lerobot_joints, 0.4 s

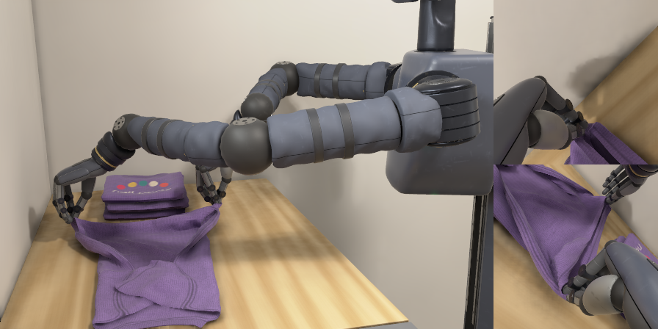R joints 92 25 -98 111 54 -68 69, 505 16 857, 1 -3 -100, 89 45 0, 0, tips 13 42 124, 21 45 124, 2 49 126, -13 47 122, -27 49 109. L joints 81 15 -82 52 42 -59 54, 787 133 854, 16 6 -99, -98 -13 -17, 0, tips 13 -44 124, 21 -47 125, 2 -50 127, -13 -47 122, -28 -49 110. Torso joints 584. Base. Camera 263 1206 1226, 14 -96 -23, -99 -14 -2
{"right_j1.pos": 92.0, "right_j2.pos": 24.7, "right_j3.pos": -98.0, "right_j4.pos": 111.3, "right_j5.pos": 54.1, "right_j6.pos": -67.7, "right_j7.pos": 68.8, "right_grip.pos": 0, "right_thumb_x.pos": 12.5, "right_thumb_y.pos": 41.8, "right_thumb_z.pos": 124.4, "right_index_x.pos": 21.3, "right_index_y.pos": 45.3, "right_index_z.pos": 124.0, "right_middle_x.pos": 1.9, "right_middle_y.pos": 48.7, "right_middle_z.pos": 125.7, "right_ring_x.pos": -13.0, "right_ring_y.pos": 47.4, "right_ring_z.pos": 121.9, "right_little_x.pos": -27.3, "right_little_y.pos": 49.1, "right_little_z.pos": 109.1, "left_j1.pos": 81.0, "left_j2.pos": 14.8, "left_j3.pos": -81.7, "left_j4.pos": 51.8, "left_j5.pos": 41.7, "left_j6.pos": -59.5, "left_j7.pos": 54.4, "left_grip.pos": 0, "left_thumb_x.pos": 12.8, "left_thumb_y.pos": -43.5, "left_thumb_z.pos": 124.2, "left_index_x.pos": 20.9, "left_index_y.pos": -47.5, "left_index_z.pos": 124.7, "left_middle_x.pos": 2.4, "left_middle_y.pos": -49.6, "left_middle_z.pos": 126.5, "left_ring_x.pos": -12.9, "left_ring_y.pos": -46.9, "left_ring_z.pos": 121.9, "left_little_x.pos": -27.6, "left_little_y.pos": -48.5, "left_little_z.pos": 109.6, "t1.pos": 584.5, "forward.pos": 0.0, "left.pos": 0.0, "turn_left.pos": 0.0}

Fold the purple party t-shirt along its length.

{"right_j1.pos": 93.2, "right_j2.pos": 23.4, "right_j3.pos": -98.1, "right_j4.pos": 107.3, "right_j5.pos": 56.2, "right_j6.pos": -66.6, "right_j7.pos": 62.3, "right_grip.pos": 0, "right_thumb_x.pos": 19.5, "right_thumb_y.pos": 75.0, "right_thumb_z.pos": 107.0, "right_index_x.pos": 18.4, "right_index_y.pos": 29.7, "right_index_z.pos": 116.0, "right_middle_x.pos": 4.8, "right_middle_y.pos": 38.6, "right_middle_z.pos": 120.7, "right_ring_x.pos": -13.0, "right_ring_y.pos": 47.4, "right_ring_z.pos": 121.9, "right_little_x.pos": -27.2, "right_little_y.pos": 49.0, "right_little_z.pos": 109.1, "left_j1.pos": 81.7, "left_j2.pos": 13.2, "left_j3.pos": -80.1, "left_j4.pos": 49.9, "left_j5.pos": 45.4, "left_j6.pos": -62.5, "left_j7.pos": 52.3, "left_grip.pos": 0, "left_thumb_x.pos": 19.1, "left_thumb_y.pos": -76.0, "left_thumb_z.pos": 106.8, "left_index_x.pos": 18.9, "left_index_y.pos": -29.8, "left_index_z.pos": 115.8, "left_middle_x.pos": 5.4, "left_middle_y.pos": -37.9, "left_middle_z.pos": 120.0, "left_ring_x.pos": -12.9, "left_ring_y.pos": -46.9, "left_ring_z.pos": 121.9, "left_little_x.pos": -27.5, "left_little_y.pos": -48.5, "left_little_z.pos": 109.6, "t1.pos": 584.5, "forward.pos": 0.0, "left.pos": 0.0, "turn_left.pos": 0.0}
